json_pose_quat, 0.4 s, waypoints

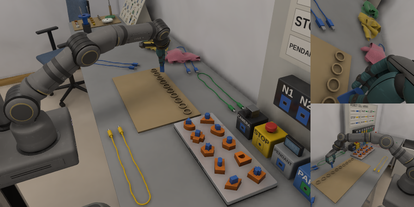R 620 206 112, 0 0 -100, 45 89 0, 7, tips 13 29 104, 20 48 105, 5 49 106. Base. Camera 246 -818 635, 25 79 -56, 93 -35 -7
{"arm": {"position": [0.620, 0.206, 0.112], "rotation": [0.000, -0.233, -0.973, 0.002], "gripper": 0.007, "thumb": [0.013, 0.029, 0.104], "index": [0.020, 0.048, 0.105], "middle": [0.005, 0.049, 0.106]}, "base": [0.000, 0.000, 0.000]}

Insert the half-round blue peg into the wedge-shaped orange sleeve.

{"arm": {"position": [0.621, 0.206, 0.112], "gripper": 0.000, "thumb": [0.013, 0.039, 0.101], "index": [0.019, 0.046, 0.104], "middle": [0.005, 0.043, 0.104]}, "base": [-0.001, -0.040, 0.000]}
